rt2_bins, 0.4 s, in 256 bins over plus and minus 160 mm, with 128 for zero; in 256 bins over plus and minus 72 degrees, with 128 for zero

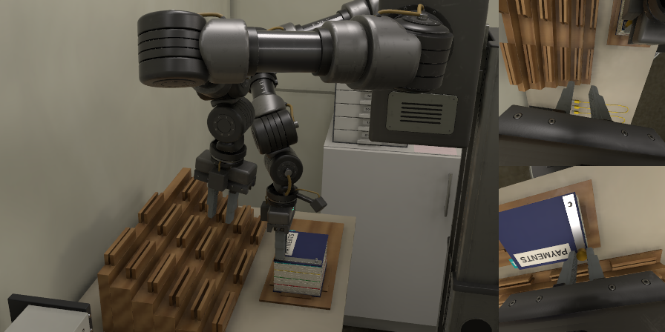R 309 58 110, 0 0 -100, -2 100 0, 19. L 408 195 259, 13 -8 -99, -98 15 -14, 28. Base. Camera 101 1290 830, 21 -90 -38, -98 -22 0

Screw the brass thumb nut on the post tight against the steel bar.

0 128 128 128 128 128 47 255 128 128 128 128 128 128 191 128 128 128
